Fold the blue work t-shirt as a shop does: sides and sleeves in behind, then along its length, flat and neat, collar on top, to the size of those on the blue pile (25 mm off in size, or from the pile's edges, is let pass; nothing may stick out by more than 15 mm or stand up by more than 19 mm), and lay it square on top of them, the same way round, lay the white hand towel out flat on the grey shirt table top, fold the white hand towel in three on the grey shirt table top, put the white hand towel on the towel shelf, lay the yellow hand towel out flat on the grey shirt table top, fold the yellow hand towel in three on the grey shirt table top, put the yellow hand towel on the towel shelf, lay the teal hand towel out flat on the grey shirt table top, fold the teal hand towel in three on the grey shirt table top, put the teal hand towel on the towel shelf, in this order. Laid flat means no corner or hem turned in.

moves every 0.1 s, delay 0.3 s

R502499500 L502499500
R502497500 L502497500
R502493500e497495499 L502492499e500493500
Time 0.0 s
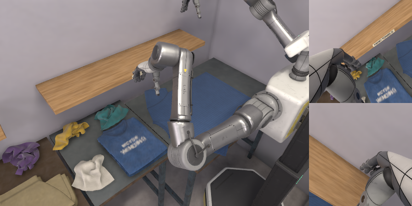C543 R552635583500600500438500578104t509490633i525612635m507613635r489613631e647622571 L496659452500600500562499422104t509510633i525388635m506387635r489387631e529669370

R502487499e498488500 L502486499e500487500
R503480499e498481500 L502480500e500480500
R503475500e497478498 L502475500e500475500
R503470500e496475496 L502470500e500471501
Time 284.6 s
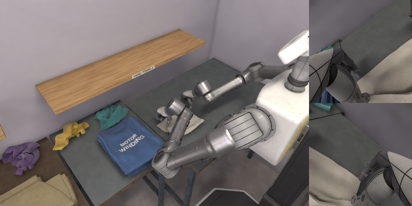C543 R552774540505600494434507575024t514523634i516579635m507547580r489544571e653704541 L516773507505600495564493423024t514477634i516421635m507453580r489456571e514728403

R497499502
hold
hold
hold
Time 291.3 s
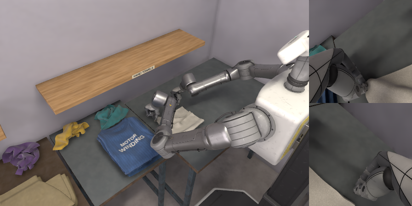C543 R541781555514598484436522573000t517544634i518558636m507547580r489543571e637701539 L502781521514598484562479424000t517458633i518443634m507452568r489454560e514720420

Rt501513495m500500497r500500497 Lt501489496
Rt501513495m500500497r500500497 Lt501489496
Rt501513495m500500497r500501497 Lt501489496
R501498499t501514495m500500497r500501497 L501499499t501489496
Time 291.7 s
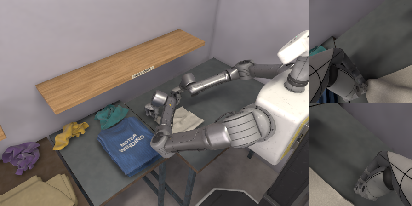C543 R541781555514598484436521573000t518546634i518557636m507547575r489543567e637701539 L502781521514598484562479424000t517458633i518443634m507452568r489454560e514720420

Rt501514495m500500497r500501497 Lt501489496
Rt501513495m500500497 Lt501489496
Rt501513495m500501497r500501498 Lt501489496
Rt501513495r500501499 Lt501489496
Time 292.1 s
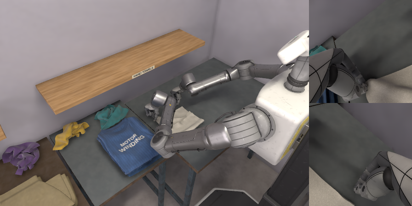C543 R541781555514598484436521573000t518546634i518557636m507547571r489544563e638701539 L502781521514598484562479424000t517458633i518443634m507452568r489454560e514720420

Rt501513495r500501499 Lt501489496
R501497497501500501500t501509497i502490496m500500502r500500502 Lt501489496
R502495494502500502500t500502499i501497499m500500505r500499506 Lt501489496
R503493491503500503500t499494500i499505500m500497509 Lt501489496
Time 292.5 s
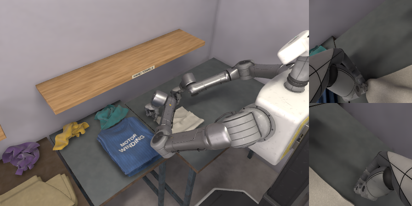C543 R541781555514598484436521573000t518546634i518557636m507548568r489546561e638701539 L502781521514598484562479424000t517458633i518443634m507452568r489454560e514720420

R504492488504500503500t499497500i499502500m500498508r500499506 Lt501489496
R505494487504500504500t499495500i499504500m500500506r500499505 Lt501489496
R506497487504500504500t500498500m500500502r500499504e510504500 Lt501489496
R508498488504500504500t499495500i499505500m500501502 Lt501489496
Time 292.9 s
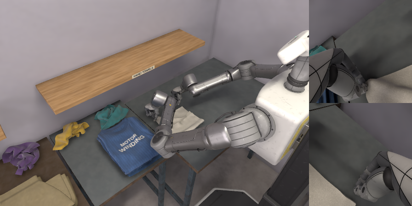C543 R542778553510599488435516574000t517542634i517559635m507546577r489544567e641702540 L502781521514598484562479424000t517458633i518443634m507452568r489454560e514720420

R509499488503500503500t500498500i500502500 L501499499t501489496
R510502487502500502500t499496500i499504500 Lt501489496
R509505488t500498500i500502500 Lt501489496
R507510491t499496500i499505500 Lt501489496
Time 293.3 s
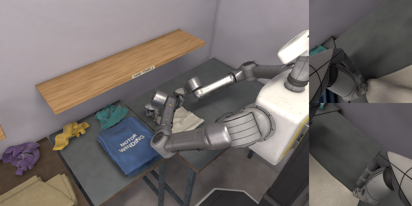C543 R544778548505600493434508575002t516538634i517563636m507547580r489543571e646704540 L502781521514598484562479424000t517458633i518443634m507452568r489454560e514720420

R504511495t499493500i499507500 Lt501489496
R501509497t498491500i499510500 Lt501489496
R501506499t500499500i500501500 Lt501489496
R501503499t500499500i500501500 Lt501489496
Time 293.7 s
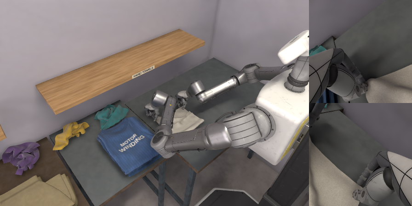C543 R547781545504600494434507575009t516533634i516568635m507547580r489543571e649707538 L502781521514598484562479424000t517458633i518443634m507452568r489454560e514720420

R502501498t500499500i500501500 Lt501489496
R503501497499500499500t499494500i500506500 Lt501489496
R503501497t499497500i500502500 Lt501489496
R502501497499500499500t499497500i500503500 Lt501489496
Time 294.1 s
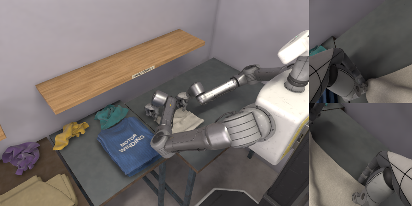C543 R547783544504600494434507575015t515529634i516573635m507547580r489543571e649708538 L502781521514598484562479424000t517458633i518443634m507452568r489454560e514720420

R502501497499500499500t500501500i500499500 Lt501489496
R502501497t500505499i500496499 Lt501489496
R503501497499500499500t501511498i502489498m500500497r500500498 Lt501489496
R503501497498500498500t502518496i503482496r500500497 Lt501489496
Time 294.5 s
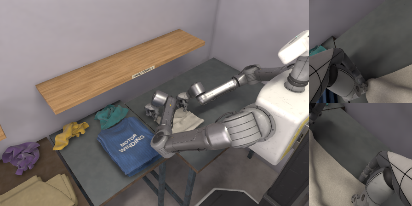C543 R547783544505600493434508575021t514525634i516577635m507547580r489543571e649708538 L502781521514598484562479424000t517458633i518443634m507452568r489454560e514720420

R503500497t502519494i503481494m500500496r500500497 Lt501489496
R502499498499500499500t501515495i502485495m500500497r500500497 Lt501489496
R503499498499500499500t500511497i501490497m500500497r500500497 Lt501489496
R503498498499500499500t500511497m500500497r500500497 Lt501489496
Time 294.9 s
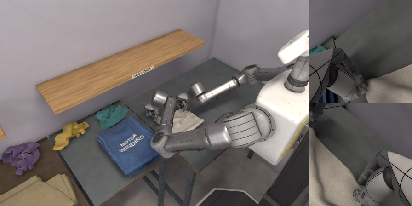C543 R548783543507599491434511575000t517542631i519561632m507547577r489543568e649708538 L502781521514598484562479424000t517458633i518443634m507452568r489454560e514720420

R502498498499500499500t500512496i501489496m500500497r500501497 Lt501489496
R502499498498500499500t501513496i502487496m500500497r500501497e496495502 Lt501489496
R502500498498500498500t501513495m500500497r500501497 Lt501489496
R502500498498500498500t501514495i502486495m500500497 Lt501489496
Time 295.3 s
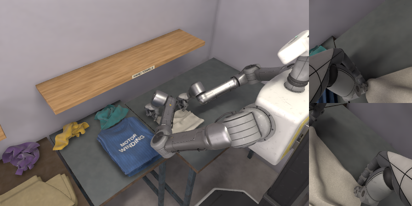C543 R549783542508599490435513575000t517542631i518560632m507547573r489544564e649707538 L502781521514598484562479424000t517458633i518443634m507452568r489454560e514720420

R502500497498500498500t501515494i502485494m500501497r500501498 Lt501489496
R502500497498500498500t501516494 Lt501489496
R502500497497500497500t501516494r500502499 Lt501489496
R501500498496500497500t501516494 Lt501489496
